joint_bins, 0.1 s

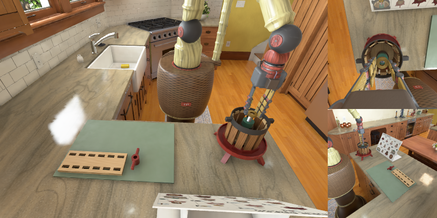R joints -28 5 35 100 -1 40 31, 492 231 236, 0 0 -100, -4 -100 0, 38. Torso joints 413. Base. Camera 1028 -127 653, -79 -1 -62, -2 100 1

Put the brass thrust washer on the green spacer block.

128 128 128 128 128 127 128 52 128 128 128 128
